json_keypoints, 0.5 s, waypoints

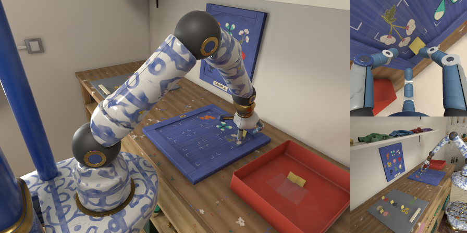R 645 -7 57, 48 14 -87, 83 23 50, 44, tips 0 -30 147, 26 14 147, -26 15 146. Base. Camera -36 -451 593, 49 69 -53, 82 -56 3
{"arm": {"points": [587.4, -23.3, 161.1, 618.7, -14.2, 41.3, 671.8, 0.8, 73.2], "thumb": [0.0, -29.8, 146.6], "index": [25.8, 14.4, 146.7], "middle": [-26.0, 15.3, 146.4]}, "base": [0.0, 0.0, 0.000]}

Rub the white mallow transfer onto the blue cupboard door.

{"arm": {"points": [606.3, -41.9, 167.1, 612.0, -22.8, 44.5, 663.5, 6.9, 68.2], "thumb": [0.0, -29.7, 146.6], "index": [26.1, 14.5, 146.7], "middle": [-26.1, 15.4, 146.4]}, "base": [0.0, 0.1, 0.000]}
